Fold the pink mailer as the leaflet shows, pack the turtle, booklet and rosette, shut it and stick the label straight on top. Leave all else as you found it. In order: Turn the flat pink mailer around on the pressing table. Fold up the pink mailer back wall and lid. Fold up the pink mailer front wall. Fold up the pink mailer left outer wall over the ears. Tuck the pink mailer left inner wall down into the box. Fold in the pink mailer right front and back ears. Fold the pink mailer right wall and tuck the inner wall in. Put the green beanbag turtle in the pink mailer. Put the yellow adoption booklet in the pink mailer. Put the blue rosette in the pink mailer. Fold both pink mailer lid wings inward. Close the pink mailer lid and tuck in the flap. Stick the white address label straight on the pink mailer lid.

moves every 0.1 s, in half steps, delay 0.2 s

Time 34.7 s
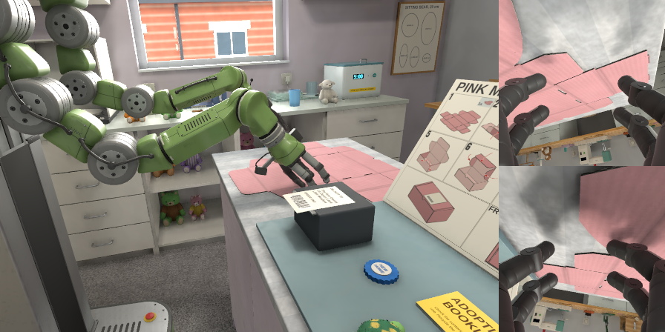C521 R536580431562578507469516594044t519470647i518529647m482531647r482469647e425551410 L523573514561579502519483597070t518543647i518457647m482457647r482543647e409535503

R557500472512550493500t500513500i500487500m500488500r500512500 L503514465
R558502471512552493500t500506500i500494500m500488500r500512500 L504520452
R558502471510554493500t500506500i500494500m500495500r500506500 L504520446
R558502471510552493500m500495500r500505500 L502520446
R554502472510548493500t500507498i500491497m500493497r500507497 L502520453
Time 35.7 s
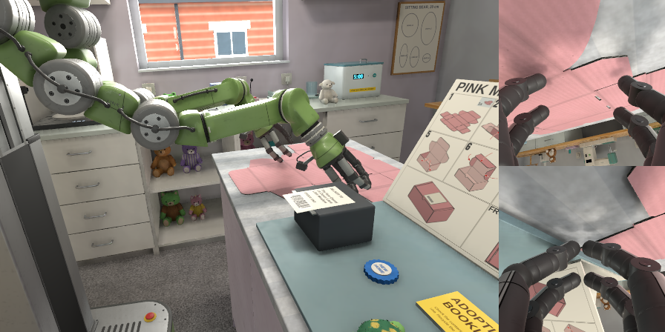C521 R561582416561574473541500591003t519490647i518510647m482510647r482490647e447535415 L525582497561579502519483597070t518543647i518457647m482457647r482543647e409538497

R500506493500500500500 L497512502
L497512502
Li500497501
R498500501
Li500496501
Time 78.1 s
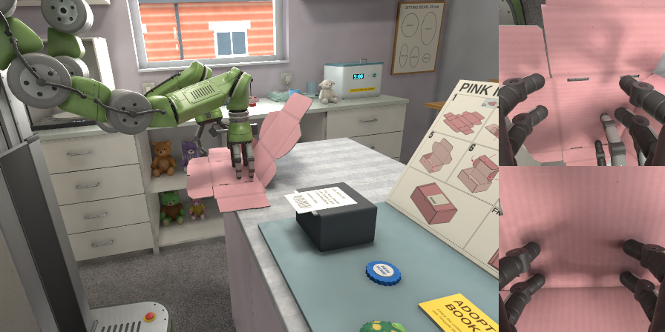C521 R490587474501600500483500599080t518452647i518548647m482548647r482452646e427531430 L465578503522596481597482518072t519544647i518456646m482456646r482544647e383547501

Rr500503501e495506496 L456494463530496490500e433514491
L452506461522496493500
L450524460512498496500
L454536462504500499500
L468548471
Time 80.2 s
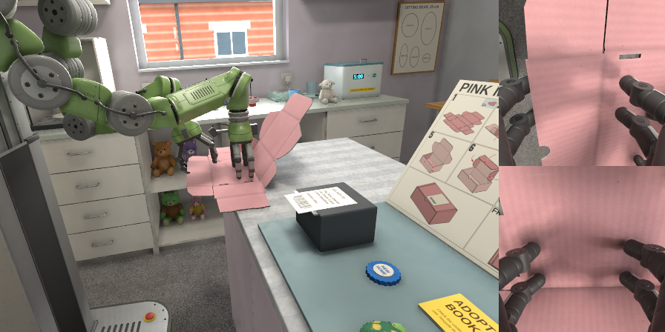C521 R490586474501600500484500599080t518452647i518548647m482548647r482452647e427532430 L456586491530595505594469515076t519544647i518452646m482452646r482545647e364550500

L532452503i500507501m500507501
L538456504i500508501m500508501
L545464506i500508500m500508500
L549470508i500508500m500507500
L553478510m500507500
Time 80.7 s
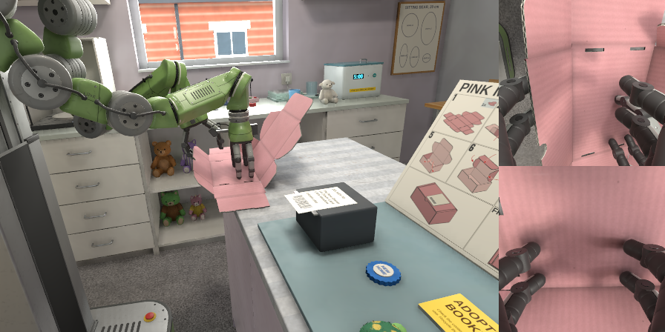C521 R490586474501600500484500599080t518452647i518548647m482548647r482452647e427532430 L462574492531595505594469515075t519544647i518453647m482453647r482545647e373549498

L554488509i500507500m500507500
L554498509
Rr500502500 L552504508
Ri500500501 L536506505m500506500
L514504502
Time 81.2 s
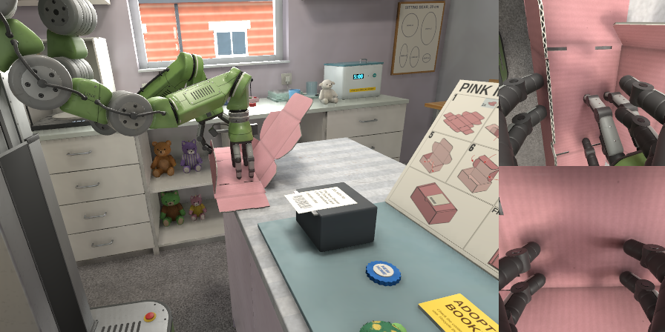C521 R490586474501600500484500599081t518452647i518548646m482548647r482452647e427532430 L476571495530595505594469515073t519544647i518455647m482455647r482545647e389546497

Ri500499501 L482500496
Rr500502501 L452494494
L435500497
Rm500499500 L432510507498500501500
L442520526490500503500i500500499m500500499
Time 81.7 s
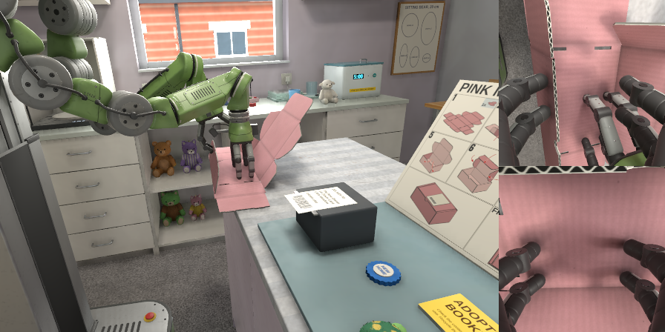C521 R490587474501600501484499599080t518452647i518548646m482548647r482452646e427532430 L470571494531595505594469515069t519544647i518459647m482460647r482545647e383547497

Rr500502502 L457524546480500507500i500498500m500499499
L476528561467502513500i500496500m500496500
L489530568455502517500
L496532571449502519500i500497500
L499530568451500518500m500498500
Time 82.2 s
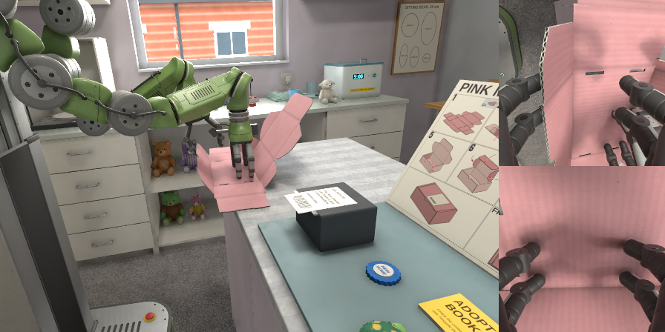C521 R490587474501600500484500599080t518452647i518548646m482548647r482452646e427532430 L460577506523596483596480520071t519544647i518457647m482457647r482545647e377547500

L505524562457492513500
L513518553466482508500
Rm500501500 L528512539481468505500
L541506524492456503500
Rm500501500r500503501 L546500505498452501500
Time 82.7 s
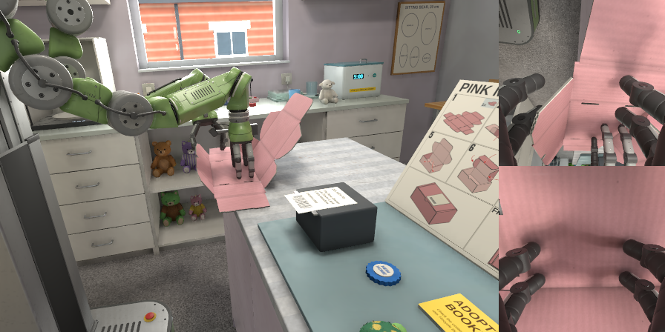C521 R490587474501600500484500599080t518452647i518548646m482548646r482452647e427532430 L461582519517587453595498531072t519544647i518456647m482455647r482545647e387543507

L544498489502456499500m500503500
L536500475502468499500m500504500
L528502464502480499500
L520502460m500504500
L512502460500498500500m500503500
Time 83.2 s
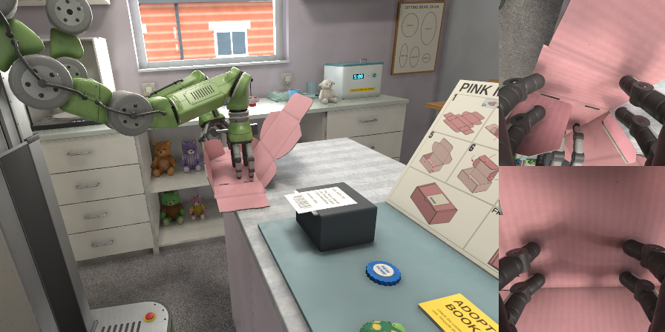C521 R490587474501600500484500599080t518452647i518548646m482548646r482451647e427532430 L472583517532586461578500562072t519544647i518456647m482455646r482545647e387545506

L506500468500504500500
L500500480500506500500m500500501
L496500511m500499501
Rr500504501 L494500538500504500500m500498501
L489500561500504500500m500497500
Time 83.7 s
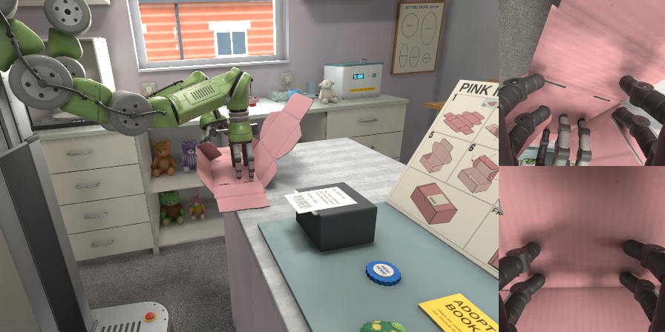C521 R490587474501600500484500599080t518452647i518548646m482548646r482452647e427532430 L473583512531586460580499561072t519544647i518456647m482459647r482545647e386545505

L486502571500506500500m500497500
L486502558
Ri500499502 L492500539501502502500
L498500517
hold
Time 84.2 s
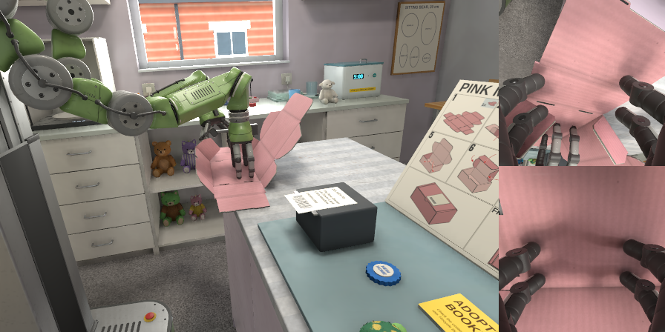C521 R490587474501600500484500599080t518452647i518548646m482548646r482452646e427532430 L470583526530586459582500558072t519544647i518456647m482456647r482545647e389544510

hold
L500500500500500500500
hold
hold
L494496499494490509500
L488490501490476520500
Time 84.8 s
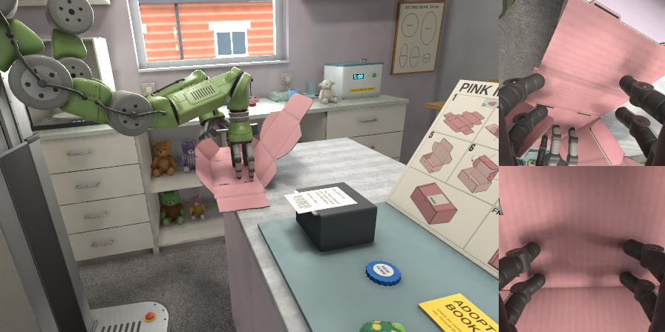C521 R490586474501600501484499599080t518452647i518548647m482548646r482452646e427532430 L470582527529586459582500558072t519544647i518456647m482456647r482545647e389544510

Ri500500501 L478480504483460533500
L469476509476446544500
L464474509472440549500
L464472509473440551500
L464472509473440551500
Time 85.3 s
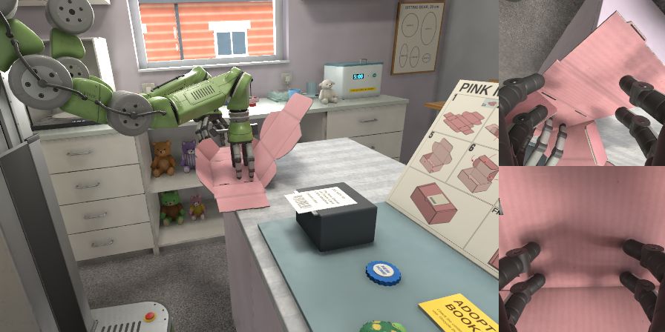C521 R490586474501600501484499599080t518452647i518548647m482548646r482452646e427532430 L465579528522587456562522575072t519544647i518456647m482456647r482545647e390539511

L466474511473440551500
L469486516476448544500
Re495510496 L477498525478460534500e509442526
Re495512496 L488518537482478519500e518458537
Ri500499500 L498534544485492507500e523484543
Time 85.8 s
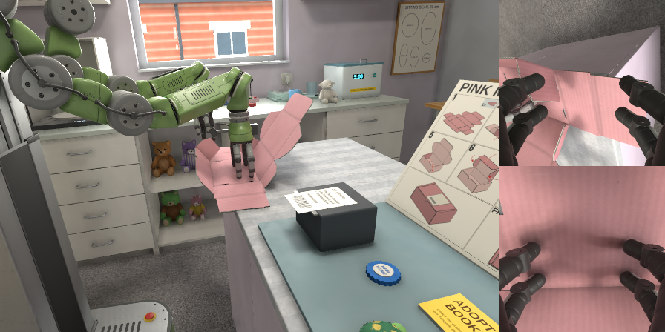C521 R490586474501600501484500599080t518452647i518548647m482548646r482452646e427532430 L455573531511582444497557582073t519544647i518456647m482456647r482545647e392524516

L503548533491498502500e518512534
Re496506498 L505548519
L503542498500500500500
Ri500500501 L503532485
L505518474
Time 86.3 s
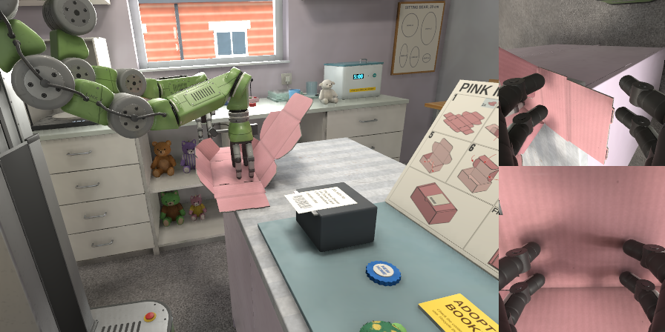C521 R490587474501600500484500599080t518452647i518548646m482548646r482451646e427533430 L454581539510577437488564576073t519544647i518456647m482456647r482545647e396523523

L507502467
Ri500500502 L505486471500506500500
Rm500500501 L503468478500510500500
L503454485500510500500
Rr500505502 L506448485500506500500
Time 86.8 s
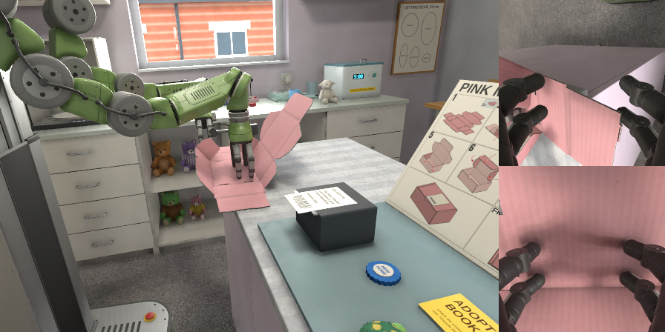C521 R490587474501600500484500599080t518452647i518548646m482548646r482452646e427532430 L455583533509577436490564576073t519544647i518456647m482456647r482545647e395524520

L511448482500504500500r500499500
L515448476503502500500
L515452471504502502500e498484484
Rr500505501 L518456464506500501500
L521464459506500501500r500498500
